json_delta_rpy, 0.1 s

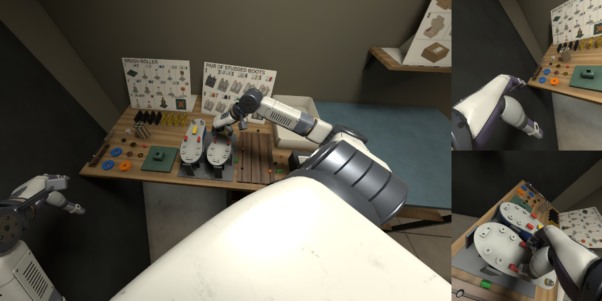R 463 -318 150, 0 1 -100, 73 68 0, 25, tips 15 19 125, 15 75 125, 6 43 74, -10 40 66, -21 39 60. L 496 198 253, 18 -9 -98, -98 -8 -18, 96, tips 15 12 123, 21 -106 124, 4 -106 125, -13 -107 122, -28 -104 102. Base. Head -40 54. Camera 106 -46 672, 45 -37 -81, -64 -77 0

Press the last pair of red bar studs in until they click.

{"right": {"position": {"x": 1.1, "y": 0.7, "z": -0.8}}}
